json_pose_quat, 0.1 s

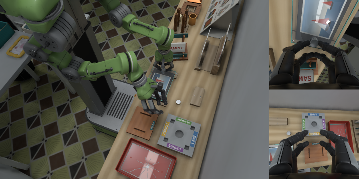R 469 -216 191, 55 -15 -82, -5 -99 15, 32, tips 19 -24 147, 18 23 147, -18 24 147, -18 -23 147. L 387 87 51, -1 5 -100, -97 -22 0, 19, tips 18 17 146, 18 -18 146, -18 -6 142, -18 6 142. Base. Camera 596 -561 986, -28 42 -86, 92 39 -11
{"right": {"position": [0.469, -0.216, 0.191], "rotation": [0.079, 0.954, 0.000, 0.290], "gripper": 0.032, "thumb": [0.019, -0.024, 0.147], "index": [0.018, 0.023, 0.147], "middle": [-0.018, 0.024, 0.147], "ring": [-0.018, -0.023, 0.147]}, "left": {"position": [0.387, 0.087, 0.051], "rotation": [0.016, -0.782, 0.623, 0.021], "gripper": 0.019, "thumb": [0.018, 0.017, 0.146], "index": [0.018, -0.018, 0.146], "middle": [-0.018, -0.006, 0.142], "ring": [-0.018, 0.006, 0.142]}, "base": [0.000, 0.000, 0.000]}

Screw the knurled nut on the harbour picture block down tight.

{"right": {"index": [0.018, 0.024, 0.147], "ring": [-0.018, -0.024, 0.147]}, "left": {"position": [0.397, 0.088, 0.051], "rotation": [0.020, -0.590, 0.807, 0.016], "gripper": 0.004, "thumb": [0.018, 0.006, 0.142], "index": [0.018, -0.003, 0.141], "middle": [-0.018, -0.002, 0.141], "ring": [-0.018, 0.002, 0.141]}}
